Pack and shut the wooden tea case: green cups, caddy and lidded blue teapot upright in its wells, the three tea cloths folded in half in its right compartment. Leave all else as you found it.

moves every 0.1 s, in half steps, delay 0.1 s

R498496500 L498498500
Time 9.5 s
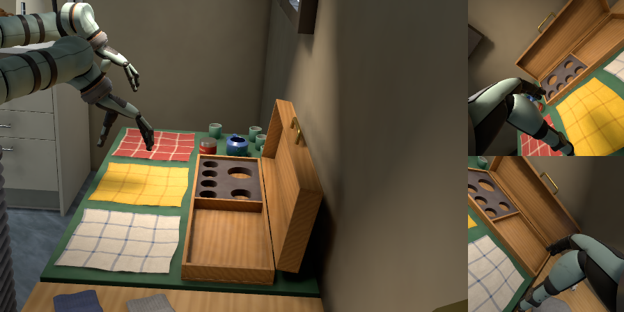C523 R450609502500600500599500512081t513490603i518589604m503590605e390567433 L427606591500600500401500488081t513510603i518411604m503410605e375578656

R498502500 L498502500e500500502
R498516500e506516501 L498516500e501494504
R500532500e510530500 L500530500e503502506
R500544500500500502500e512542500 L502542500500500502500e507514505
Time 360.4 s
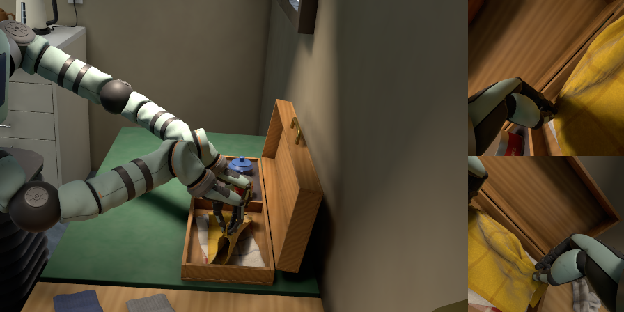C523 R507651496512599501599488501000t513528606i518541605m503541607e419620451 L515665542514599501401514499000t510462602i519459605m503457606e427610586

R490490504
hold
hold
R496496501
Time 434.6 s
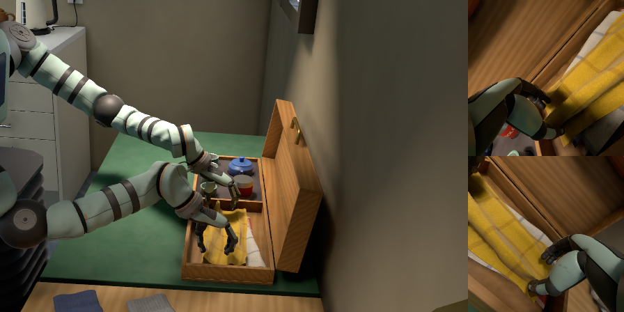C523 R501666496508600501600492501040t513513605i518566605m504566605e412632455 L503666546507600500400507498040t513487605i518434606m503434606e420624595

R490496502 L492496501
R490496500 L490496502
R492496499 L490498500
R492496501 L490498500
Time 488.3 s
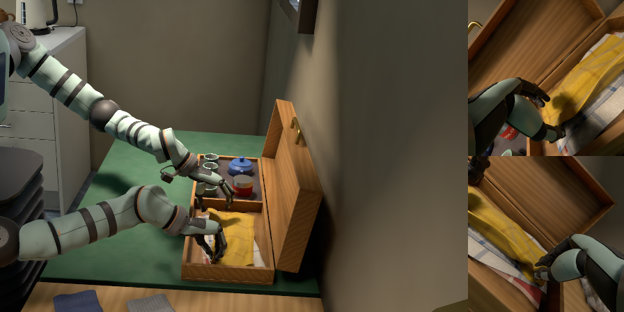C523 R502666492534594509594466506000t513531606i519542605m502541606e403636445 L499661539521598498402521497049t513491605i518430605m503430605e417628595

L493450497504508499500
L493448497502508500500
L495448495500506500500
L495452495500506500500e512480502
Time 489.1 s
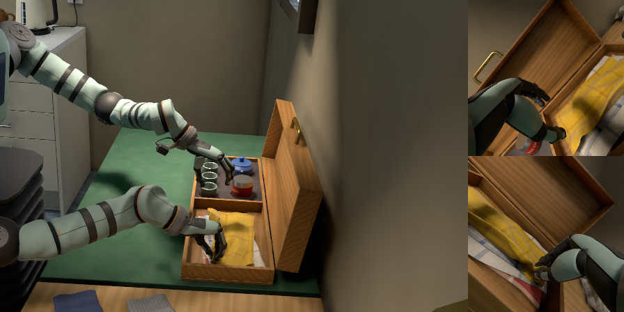C523 R502666492534594509594466506000t513531606i519542605m502541606e403636445 L498644537521598498403521506050t513492604i518429605m503429605e421622597

L496496501
hold
hold
R498494502500500498500 L498496502
R498490502499498496500 L501494504500502500500
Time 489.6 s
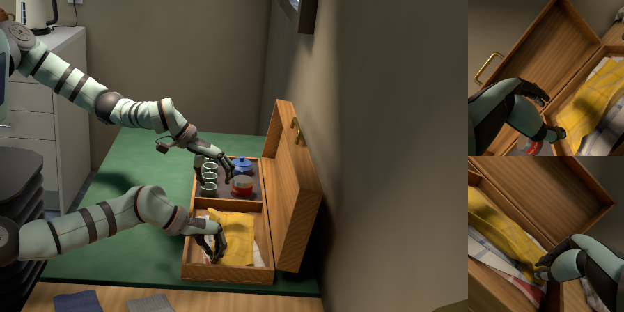C523 R502666492534594509594465506000t513531606i519542605m502541606e403636445 L498644537521598498402521506050t513492604i518429605m503429605e421622597

R499484504497498494500 L505492507500506500500
R499478504497498492500 L508490511500508502500
R501474506496498490500 L510488513500508502500
R501472506496498490500 L512488512500510500500
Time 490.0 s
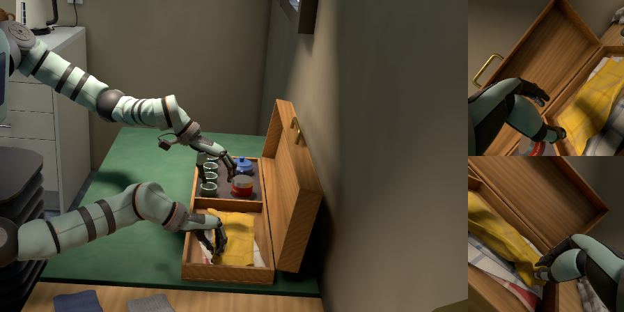C523 R502662492539592507591460508000t513531606i519542605m502541606e403636445 L500643539520598498403520511050t513492604i518429605m503429605e422621599

R503472508496498488500 L512488512500510500500
R505474507496498488500 L512488514500510500500
R506474509496496486500 L512488514500510502500
R506476511495494485500 L512488512500510502500
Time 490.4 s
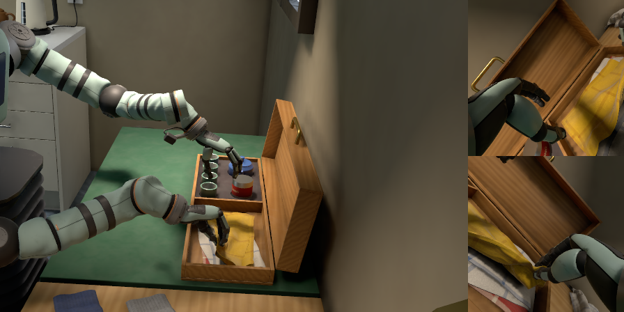C523 R504657494547588506587452511000t513531606i519542605m502541606e403636445 L503641541519598496404519519050t513492604i518429605m503429605e423618602

R508478511497492484500 L512486512500510500500
R512480510497490484500 L512486512500510500500
R514482510497490484500 L512488512500510500500
R514482510497490484500 L512488512500510500500
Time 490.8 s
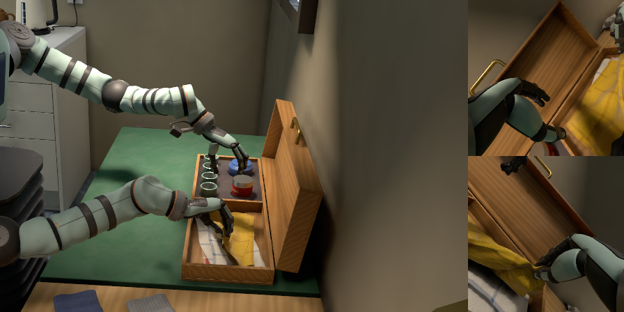C523 R507653496557582507580443518000t513531606i519542605m503540606e403636445 L506639544518598495405519527050t513492604i518429605m503429605e424615603

R514484510497490482500 L512488512500510502500
R513486508497490482500 L512488512500510502500
R515490508497490484500 L512488512500510500500
R517494507500490486500 L512486512500510500500
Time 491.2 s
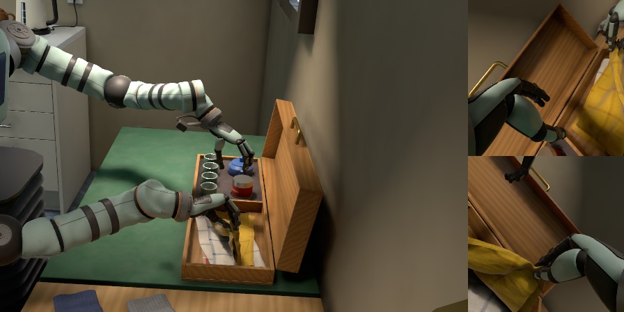C523 R511650498566574511570434526000t513531606i519541605m503540606e404635446 L510637546517598494408518534050t513492604i518429605m503429605e425612605

R517496507500488486500 L512486512500510500500
R517496505499488484500 L512488512500510500500
R515496504500490486500 L510490513500510500500
R513498504500492488500 L508490509500508500500
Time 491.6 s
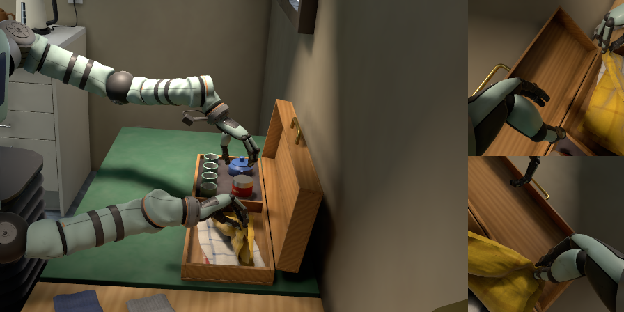C523 R516650500573567516560427531000t513531606i519541605m503540606e405636449 L513635549516598493411518541050t513492604i518429605m503429605e426609605

R509498505501494492500 L505490507500506500500
R503498504501496496500 L503492504
hold
hold
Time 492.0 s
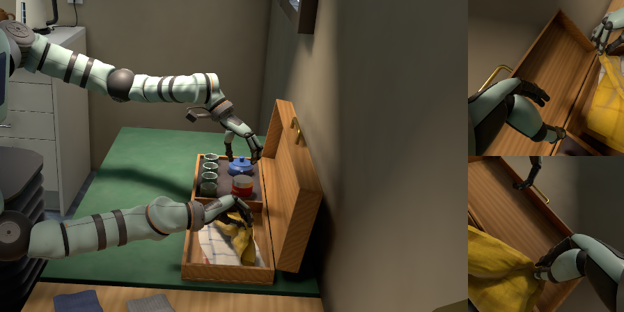C523 R517650500575564519556424533000t513531606i519541605m503540606e406637451 L514634550516598492412518544050t513492604i518429605m503429605e427608605

R498496500
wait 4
R498494498
hold
hold
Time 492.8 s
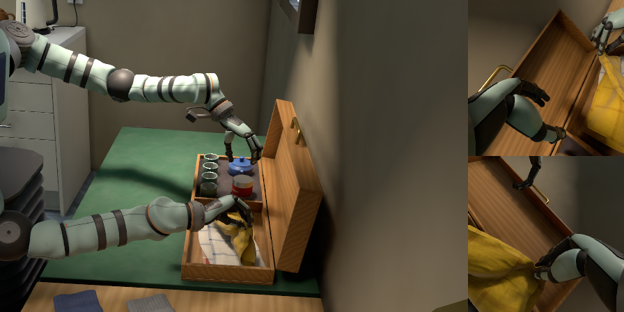C523 R517650500575564519556424533000t513531606i519541605m503540606e406636451 L514634550516598492412518544050t513492604i518429605m503429605e427608605

hold
R500498500
R500500500
R498504498498502500500
R498508498498502502500
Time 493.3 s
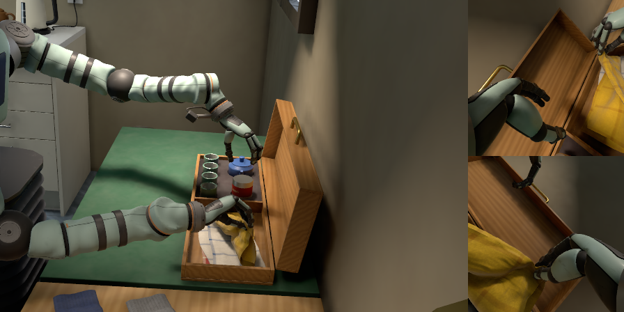C523 R518651500575564519556424533000t513531606i519541605m503540606e406637452 L514634550516598492412518544050t513492604i518429605m503429605e427608605

R498512498501502504500
R497514496501502504500
R495512495501504506500
R491512495501506508500
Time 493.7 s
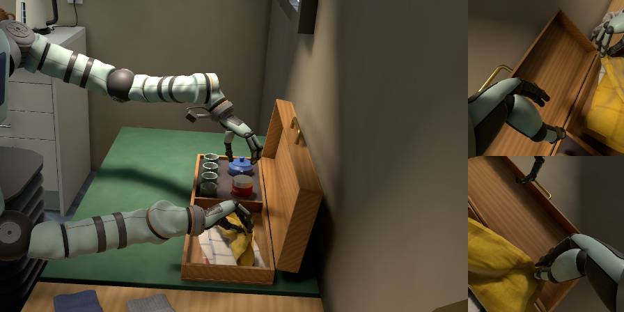C523 R518654499573566517559426532000t513531606i519541605m503540606e405637452 L514634550516598492412518544050t513492604i518429605m503429605e427608605

R489510494502504510500
R489508492502504512500
R489508492502506510500
R487508494502506510500
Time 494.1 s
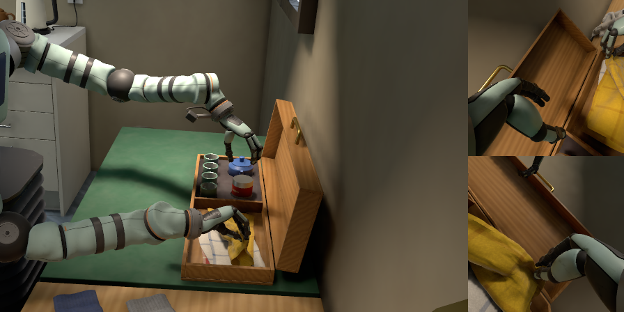C523 R516657497568571516566430528000t513531606i519541605m503540606e405637450 L514634550516598492412518544050t513492604i518429605m503429605e427608605

R487508494502504512500
R489508492502504512500
R489508492502506512500
R487510494502506512500e504492489
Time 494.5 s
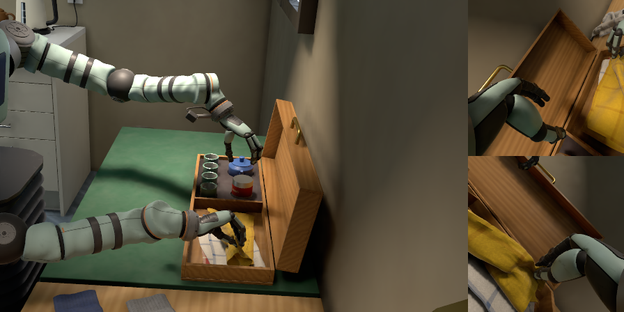C523 R513660495562577514573436524000t513531606i519541605m503540606e405636447 L514634550516598492412518544050t513492604i518429605m503429605e427608605

R487510494502504512500e506490489
R489508494502504514500e507490491
R489506494502506514500e507488493
R489508496502506512500
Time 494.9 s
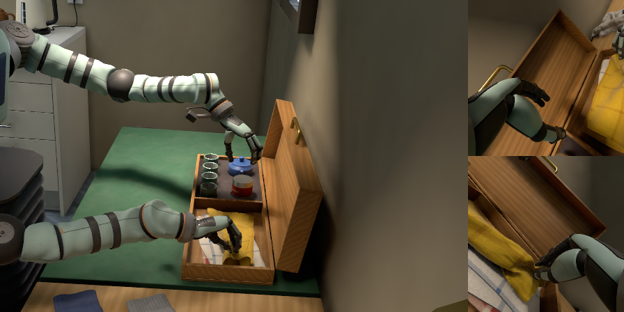C523 R511663494555582513580443520000t513531606i519541605m503540606e405634444 L514634550516598492412517544050t513492604i518429605m503429605e427608605

R489508496502504512500
R489506496502502512500
R493502497501502508500
R496500499501502504500
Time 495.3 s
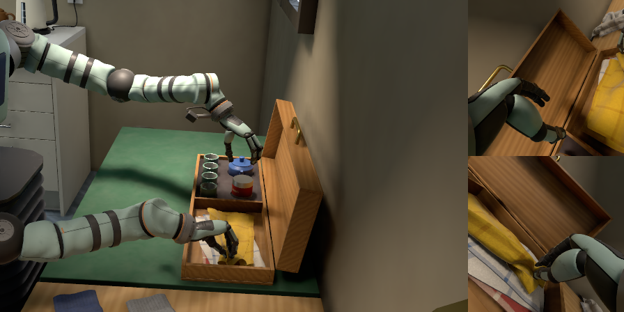C523 R509666493548587513585450517000t513531606i519541605m503540606e406632443 L514634550516598492412518544050t513492604i518429605m503429605e427608605

hold
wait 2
R498494502
R496490503500500498500
R497484505499500496500
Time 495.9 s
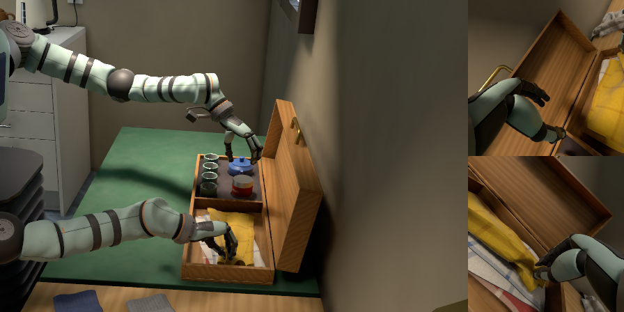C523 R509666493547587513586451516000t513531606i519541605m503540606e406632443 L514634550516598492412518544050t513492604i518429605m503429605e427608605

R497480505497498494500
R497476507497498492500
R499474506499498492500
R499472508499498492500
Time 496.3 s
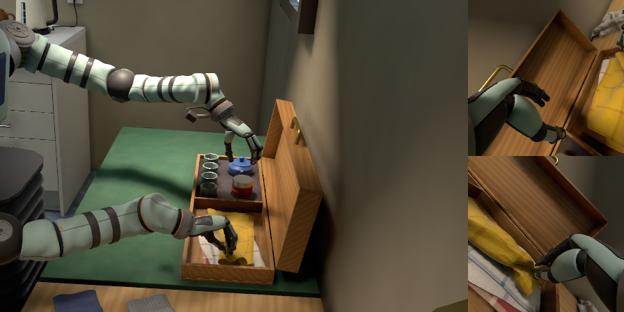C523 R508662494551585512583447518000t513531606i519541605m503540606e405633443 L514634550516598492412518544050t513492604i518429605m503429605e427608605

R501472508498498490500
R504474510498496490500
R504474510498494488500
R508476509498492486500
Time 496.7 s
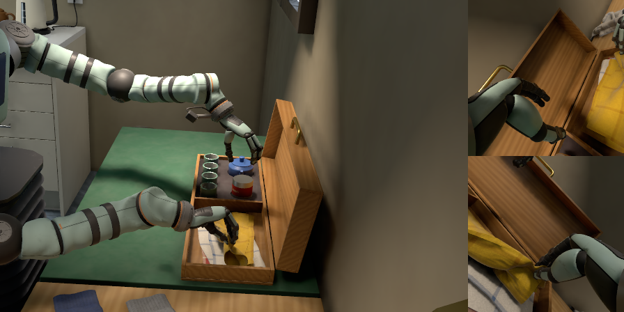C523 R510656496557581512579442521000t513531606i519541605m503540606e405633443 L514634550516598492412518544050t513492604i518429605m503429605e427608605

R510478511499492484500
R512480510499492484500
R514482510499492484500
R516484510499490484500
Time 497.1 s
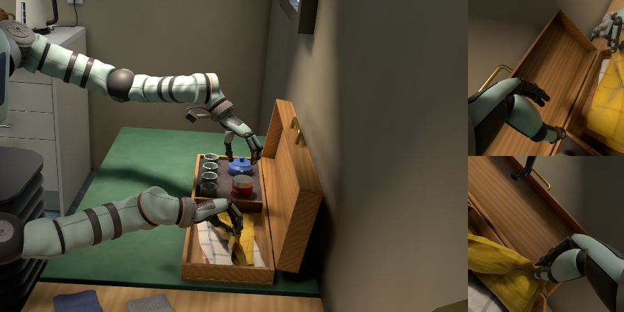C523 R513652498565574515570433526000t513531606i519541605m503540606e406634445 L514634550516598492412518544050t513492604i518429605m503429605e427608605

R516486512500490486500
R518492509502490488500
R520496509504490489500
R522498509504490489500
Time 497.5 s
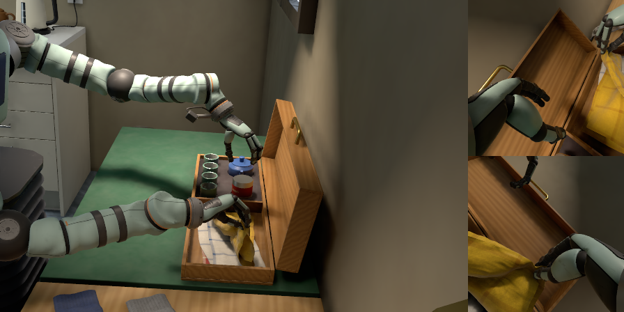C523 R517650500571567522560426530000t513531606i519541605m503540606e408634449 L514634550516598492412518544050t513492604i518429605m503429605e427608605

R522500509502490489500
R517502507503490491500
R515500506503492493500
R509498505501494496500
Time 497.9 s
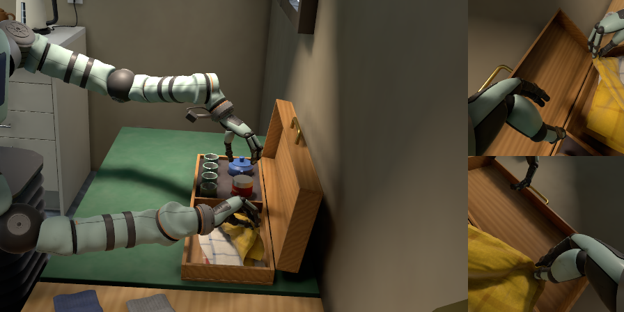C523 R522651502573561529553422533000t513531606i519541605m503540606e411633455 L514634550516598492412518544050t513492604i518429605m503429605e427608605

R503496504
R500496502502500498500
hold
R496496501500500500500
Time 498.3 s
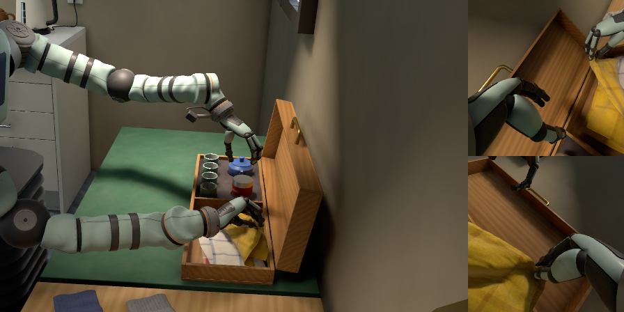C523 R524651503574560531550420533000t513531606i519541605m503540606e412633457 L514634550516598492412518544050t513492604i518429605m503429605e427608605

hold
hold
hold
R498498498
R500500498
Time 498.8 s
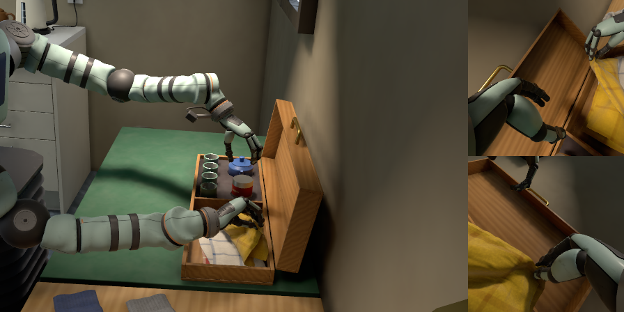C523 R524651503574560531551420533000t513531606i519541605m503540606e412633457 L514634550516598492412518544050t513492604i518429605m503429605e427608605

R500504498500502502500
R497506496501504504500
R497510494501504506500
R497512494501504506500
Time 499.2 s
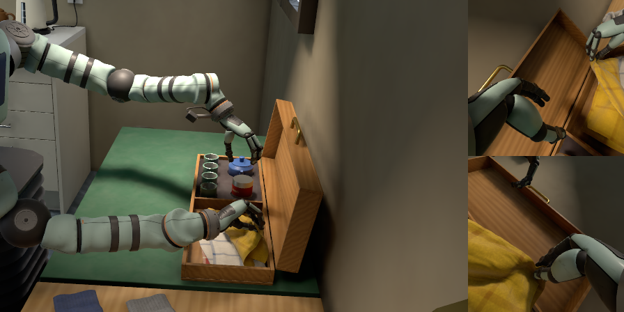C523 R524653502573561530553421532000t513531606i519541605m503540606e412633457 L514634550516598492412518544050t513492604i518429605m503429605e427608605

R493510495501504506500
R489508494501506508500
R487506492499506508500
R485504492497506509500
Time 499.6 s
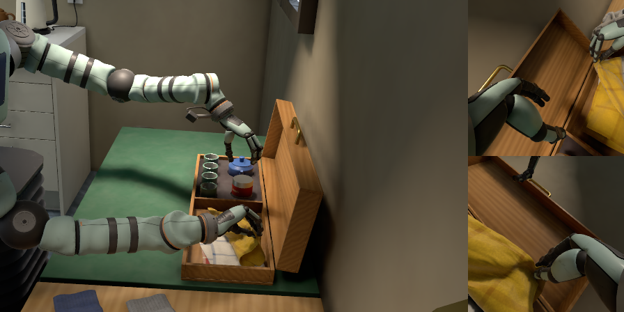C523 R523657500571565528558424529000t513531606i519541605m503540606e410634456 L514634550516598492412518544050t513492604i518429605m503429605e427608605

R483504495498506511500
R483504495500506510500
R483504495499506508500
R485504492497506509500
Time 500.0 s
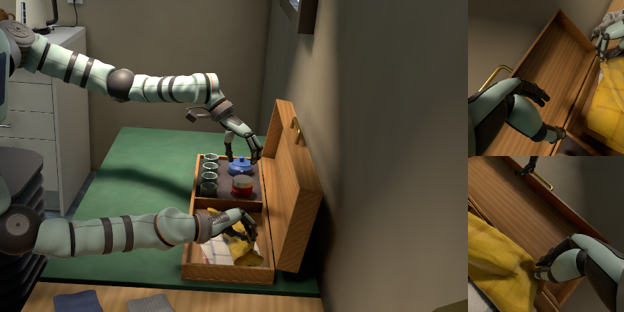C523 R519659499567571523565429527000t513531606i519541605m503540606e409634451 L514634550516598492412518544050t513492604i518429605m503429605e427608605

R485504492497506509500
R483504493497506509500
R483504495500506510500e503488483
R485504494500506510500
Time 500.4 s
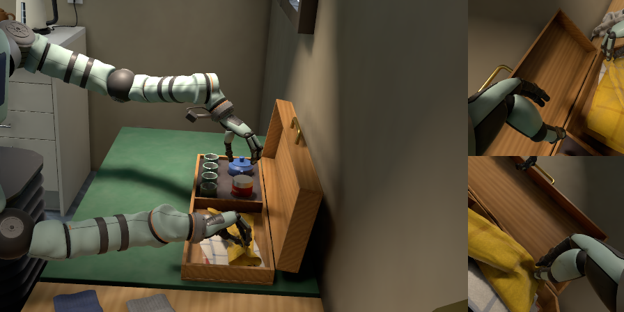C523 R516661497563575519571434525000t513531606i519541605m503540606e408633447 L514634550516598492412518544050t513492604i518429605m503429605e427608605

R485504494500506512500
R485506494500506512500
R487506494500504512500
R487508492498504512500
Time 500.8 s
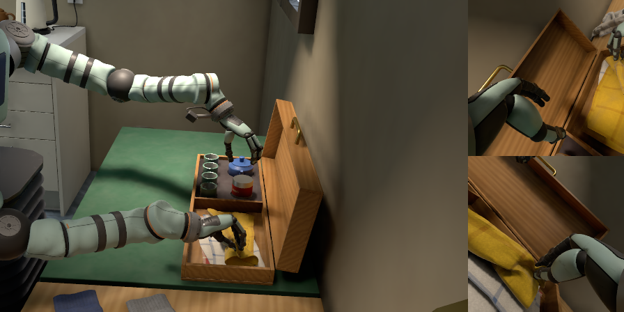C523 R513663495557581516578441522000t513531606i519541605m503540606e408631444 L514634550516598492412518544050t513492604i518429605m503429605e427608605

R487506492498506512500
R485506494500506514500
R487504494500506512500
R489502496500504510500
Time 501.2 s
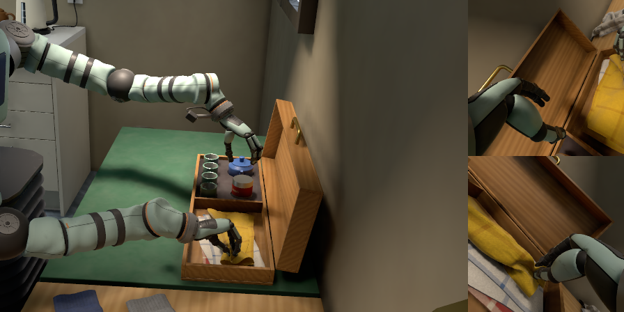C523 R510665493549586513584449519000t513531606i519541605m503540606e408629442 L514634550516598492412518544050t513492604i518429605m503429605e427608605

R491502497501504506500
R494500499501502504500
hold
R498496500
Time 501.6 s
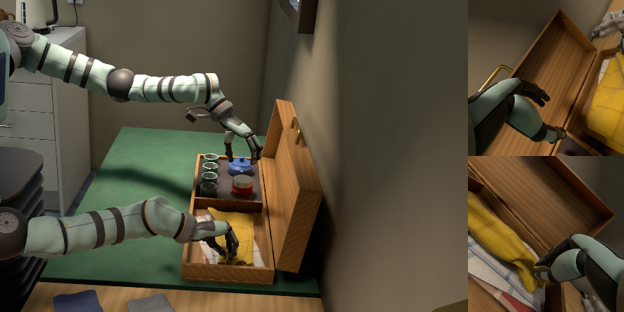C523 R509666493545588513587453517000t513531606i519542605m503540606e408629441 L514634550516598492412518544050t513492604i518429605m503429605e427608605

hold
hold
R496496501500502500500
R494496501498502502500
R492496499499504504500
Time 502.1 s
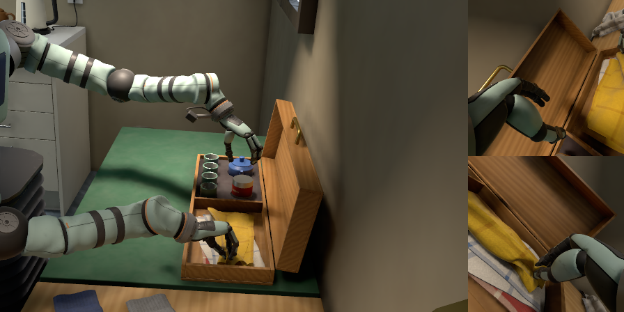C523 R509666493545589512587454516000t513531606i519542605m503540606e408629441 L514634550516598492412518544050t513492604i518429605m503429605e427608605

R490496500499504508500
R488498500500506510500
R488498500500506510500
R486498500500506510500
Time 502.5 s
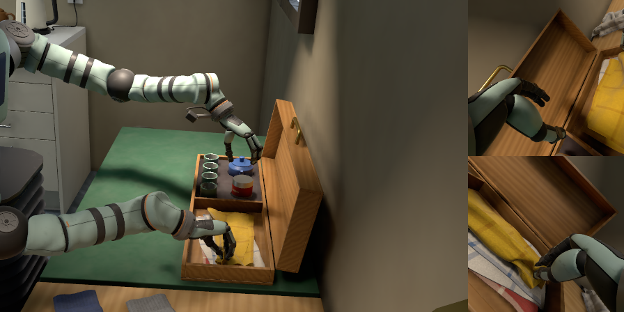C523 R507666492540591510590459513000t513531606i519542605m503540606e408628441 L514634550516598492412518544050t513492604i518429605m503429605e427608605

R486496500500506510500
R486496500500506510500
R488496500499506508500
R492498499499504506500
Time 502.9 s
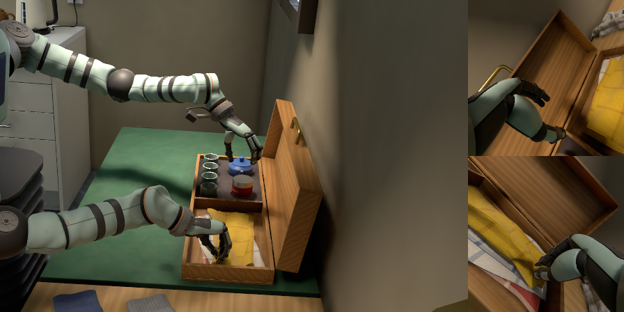C523 R504666492533594508594466509000t513531606i519542605m503540606e408628441 L514634550516598492412518544050t513492604i518429605m503429605e427608605

R496498501501502504500
hold
hold
R496496501m501495497
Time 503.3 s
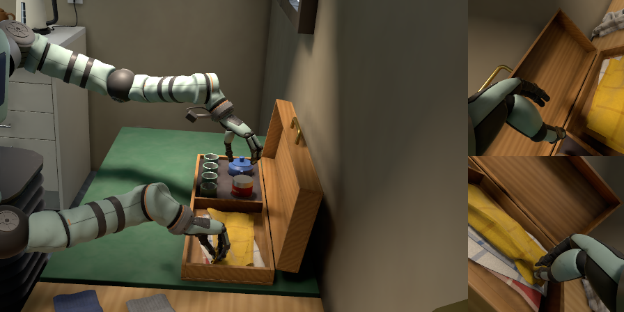C523 R503667492531595508595469507000t513531606i519542605m503540606e409628441 L514634550516598492412518544050t513492604i518429605m503429605e427608605

R496496501500500502500t500510496i499497498m501502499
R498496500499500504500t499494499i500512501m500516501
R498494500499502504500t499483499i499520500m500522500
R496494501499502504500t499480499i499522500m501520499
R496494503499500506500t500484499m501514499
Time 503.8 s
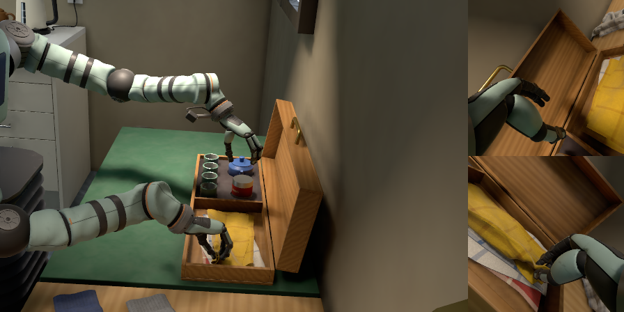C523 R503666492528596507596471507019t513524605i519554606m503556606e409627441 L514634550516598492412518544050t513492604i518429605m503429605e427608605

R496494501499500506500t500493499
R496494501501502506500t500498500m500503500
R496494501499502506500
R496494501499502506500
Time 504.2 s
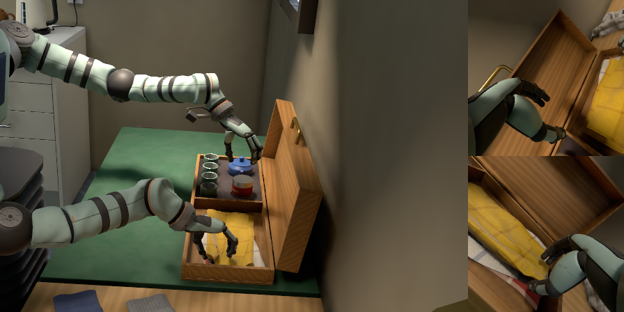C523 R502666492523597507597476506041t513513604i518566606m504566605e411626441 L514634550516598492412518544050t513492604i518429605m503429605e427608605

R496494503499502506500
R496494503501500506500
R496494501501500504500
hold
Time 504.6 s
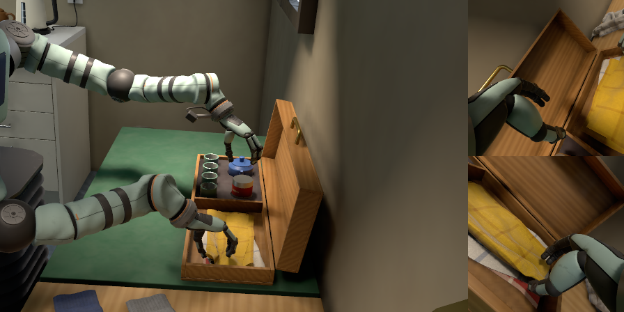C523 R502666492519598507598481505041t513513605i518566606m503566605e412625442 L514634550516598492412518544050t513492604i518429605m503429605e427608605

hold
hold
R496492501t500495500i500505500m500505500e508492499 L498494502t500493500i500506500m500506500
R496484501498500500500 L501488504499498496500t500488500i500512500m500511500
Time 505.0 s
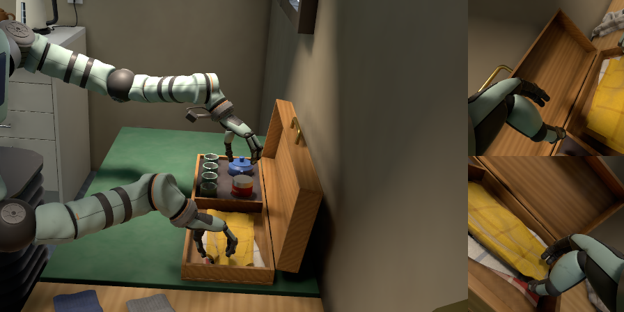C523 R502665492519598506598481505042t512512605i518567606m503567605e412624441 L514634550516598492412518544048t513491605i518430605m503430605e427608605

R492474501498502500500i500504500 L503480504497492492500t500496500i500503500m500501500
R490464502 L503472506496490488500t500492499i500505500m500502499
R486458502498502500500 L505466507496488486500t500498500i500502500m500504500
R480454503496502499500 L507464507495486485500t500497500i500505500m500505500
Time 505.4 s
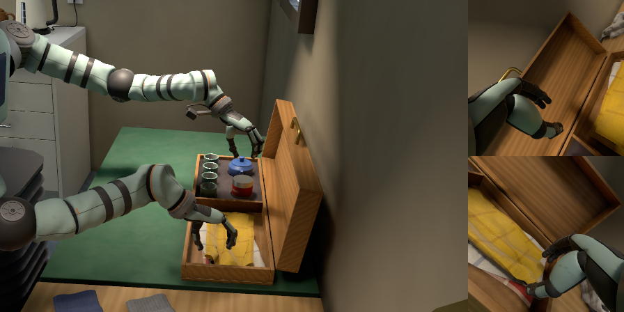C523 R500658492519598505598481504050t512508605i518571606m503571605e412622440 L516628551524597491411526537033t513482604i518438605m503436605e427608607

R478452503 L507464507495486483500t500498500m500504500
R478452503498498498500 L507462507495486483500t500498500i500501500m500500499
R476454504 L507462507495486483500t501492498i500504499m500502499
R472456504498498500500 L507464507493486483500t500499500i500501500m500501500
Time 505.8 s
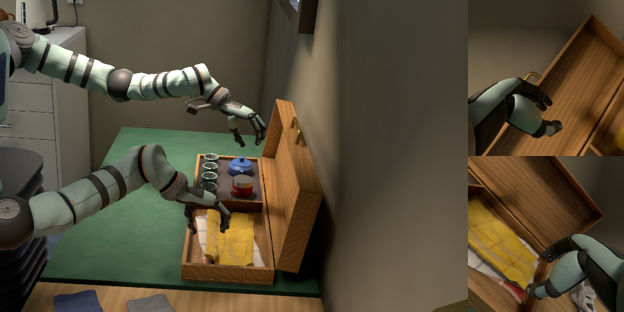C523 R495648493520598503598480505050t512508605i518571606m503571605e412620437 L519621552537592491411538526026t513479604i518441605m503439604e426609608

R470458503496498499500 L509464507493486483500t500495499i500504499m500502500
R466462501 L511466506495486483500t499503501i500499501m500500501
R462466502500500498500 L513470506495486483500m500501501
R458470503499498496500 L515474506495486485500t500503501
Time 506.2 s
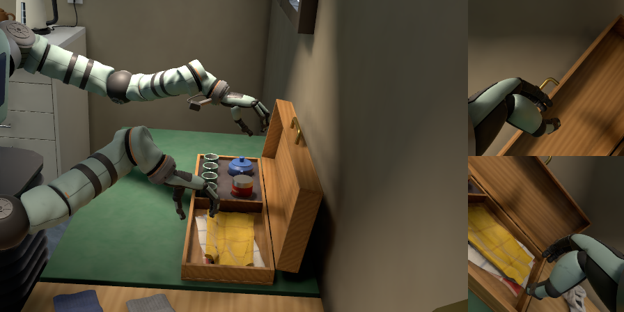C523 R488640493522598501597478506050t512508605i518571606m503571605e411619433 L522614554550586492415551514024t513478604i518442605m503441605e426610606

R456474501499498494500 L521474505497488484500m500501500
R454478501501498494500e484496478 L529474505499490484500e510482484
R452480502501498496500 L533478507500492486500
R451482500499498496500 L535482506500492486500
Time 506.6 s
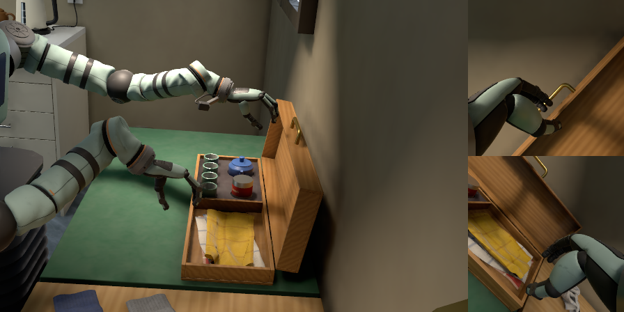C523 R478636493526597502596474508050t512508605i518571606m503571605e407618428 L529609555560580495420560507026t513480605i518442606m503442605e428607603

R452482502499498496500 L537484504500490486500
R453484499501498496500 L537486504498490486500
R458484501501498496500 L533486505498492488500
R464486502499500496500 L527488504500494490500
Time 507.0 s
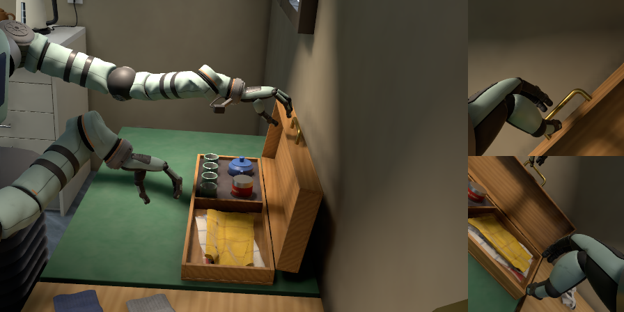C523 R468633493530595503595470509050t512508605i518571606m503571605e402619425 L538606556567574499426567501026t513480605i518442606m503442605e430603596

R474488502500500498500 L517492503501496492500
R482492501 L509494505499496494500
L503494504
hold
